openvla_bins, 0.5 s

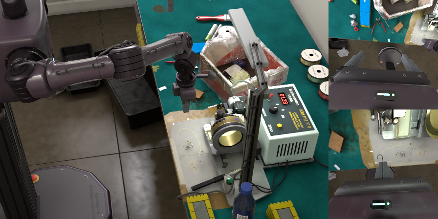R 77 -4 1938, 2 72 69, 17 68 -71, 1. L 12 -395 1963, 2 72 70, 16 68 -71, 110. Camera 1454, -2 -72 -70

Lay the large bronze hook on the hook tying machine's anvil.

184 132 100 128 128 126 0 128 128 128 128 128 128 255
